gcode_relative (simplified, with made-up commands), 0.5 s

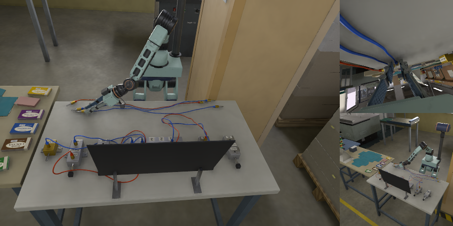R 458 -403 952, 5 -82 -57, 100 6 0, 22. Base. Camera 1406 -138 1809, -72 14 -68, 11 99 9

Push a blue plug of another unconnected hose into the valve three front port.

G91 G1 X-0.1 Y0.0 Z0.4 A0.2 B0.1 C0.0 S0.0
